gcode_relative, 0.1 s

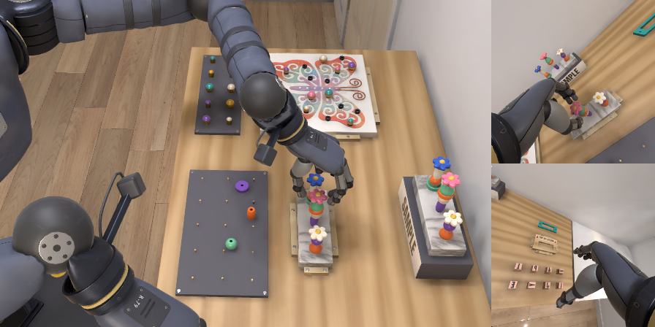R 587 -185 243, 0 0 -100, 100 0 0, 96, tips 15 -12 123, 21 106 124, 4 106 125, -13 107 122, -28 104 102. L 625 232 101, 0 -1 -100, -97 -26 0, 36, tips 15 -21 124, 24 -72 125, 6 -72 125, -10 -40 64, -22 -40 58. Camera 782 -426 890, -28 62 -73, 91 41 0

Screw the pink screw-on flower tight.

T2 G91 G1 X0.0 Y0.0 Z0.0 A0.1 B-0.1 C12.0 S36.0
